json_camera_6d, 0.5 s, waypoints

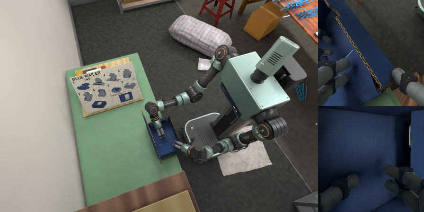R 14 203 1285, 27 80 54, 29 47 -84, 34, tips 0 -25 144, 12 27 147, -12 27 147. L 134 268 1226, -39 0 92, 80 50 34, 58, tips 0 38 145, 12 -36 147, -12 -39 147. Base. Camera 2038, 2 -43 -90
{"right": {"position": [0.014, 0.203, 1.285], "rotation": [0.920, -0.376, 0.106, 0.286, 0.465, -0.838], "gripper": 0.034, "thumb": [0.000, -0.025, 0.144], "index": [0.012, 0.027, 0.147], "middle": [-0.012, 0.027, 0.147]}, "left": {"position": [0.134, 0.268, 1.226], "rotation": [0.462, -0.865, 0.197, 0.796, 0.502, 0.338], "gripper": 0.058, "thumb": [0.000, 0.038, 0.145], "index": [0.012, -0.036, 0.147], "middle": [-0.012, -0.039, 0.147]}, "base": [0.000, 0.000, 0.000]}

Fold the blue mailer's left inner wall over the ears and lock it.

{"right": {"position": [0.016, 0.206, 1.297], "rotation": [0.923, -0.373, 0.097, 0.276, 0.461, -0.843], "gripper": 0.062, "thumb": [0.000, -0.053, 0.147], "index": [0.012, 0.026, 0.146], "middle": [-0.012, 0.026, 0.146]}, "left": {"position": [0.106, 0.313, 1.231], "rotation": [0.849, -0.444, 0.287, 0.466, 0.885, -0.008], "gripper": 0.044, "thumb": [0.000, 0.028, 0.144], "index": [0.012, -0.028, 0.145], "middle": [-0.012, -0.031, 0.146]}, "base": [0.000, -0.001, 0.000]}
